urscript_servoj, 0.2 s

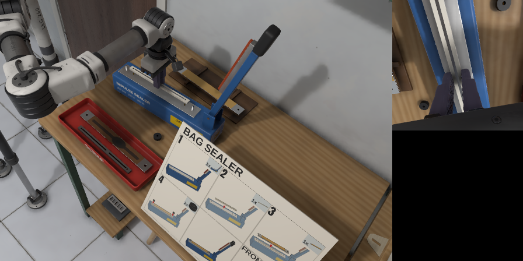R joints 35 95 -85 118 -84 92 -95, 632 179 921, 1 1 -100, -3 -100 -1, 13. Torso joints 611. Base. Camera 1092 -437 1725, -26 53 -81, 83 55 9
servoj([0.6055, 1.6542, -1.4796, 2.0539, -1.4590, 1.6053, -1.6551])
rq_move(225)
set_torso([0.611])
set_base([0.000, 0.000, 0.0000])

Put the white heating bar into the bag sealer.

servoj([0.6098, 1.6443, -1.4968, 2.0606, -1.4745, 1.5956, -1.6552])
rq_move(255)
set_base([0.000, 0.000, -0.0001])
